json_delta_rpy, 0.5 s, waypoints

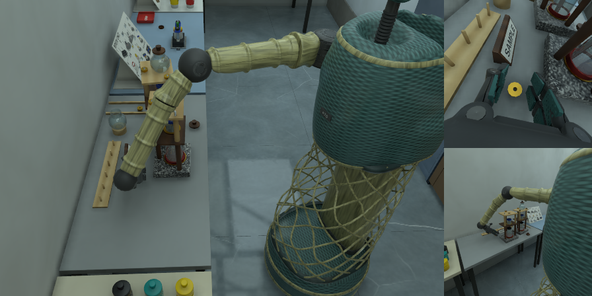R 842 -337 781, -28 -68 -67, -93 38 0, 47. Base. Camera 993 786 1972, -32 -65 -69, -91 42 2

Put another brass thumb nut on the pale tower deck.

{"arm": {"position": {"x": 0.2, "y": 0.6, "z": -4.9}, "rotation": {"roll": 0.0, "pitch": -0.1, "yaw": 0.1}, "grip": 0.13}}
